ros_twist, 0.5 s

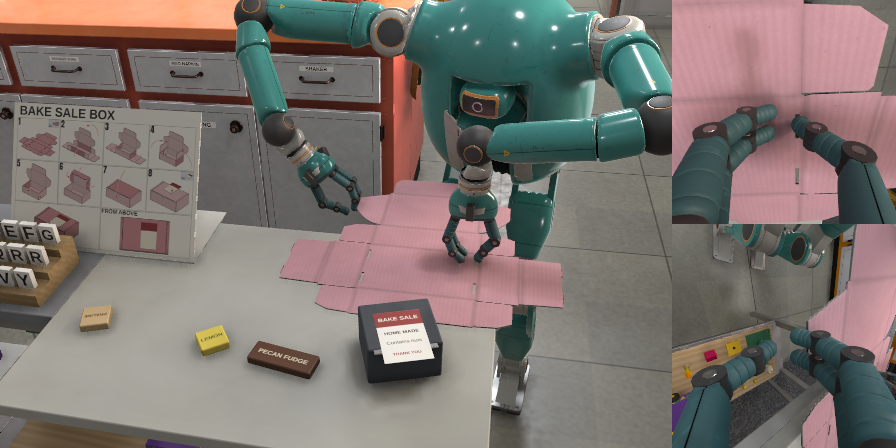R 310 -263 750, -13 62 -77, -14 76 64, 12, tips 0 -16 146, 12 14 146, -12 13 146. L 437 48 780, 1 1 -100, -10 100 1, 14, tips 0 16 145, 12 -15 146, -12 -16 147. Base. Camera 1544 290 1600, -75 -36 -55, -40 91 -5

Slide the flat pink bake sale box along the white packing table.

right_twist: {linear: {x: -0.045, y: 0.039, z: -0.002}, angular: {x: 0.00, y: -0.01, z: -0.15}}
right_gripper: {position: 0.015}
right_thumb: {thumb_x: 0.000, thumb_y: 0.000, thumb_z: 0.000}
right_index: {index_x: 0.000, index_y: 0.000, index_z: 0.000}
right_middle: {middle_x: 0.000, middle_y: 0.002, middle_z: -0.001}
left_twist: {linear: {x: -0.005, y: 0.022, z: 0.000}, angular: {x: 0.00, y: 0.00, z: 0.00}}
left_gripper: {position: 0.017}
left_thumb: {thumb_x: 0.000, thumb_y: 0.000, thumb_z: 0.000}
left_index: {index_x: 0.000, index_y: 0.000, index_z: 0.000}
left_middle: {middle_x: 0.000, middle_y: 0.002, middle_z: -0.001}
cmd_vel: {linear: {x: 0.000, y: 0.000}, angular: {z: 0.000}}
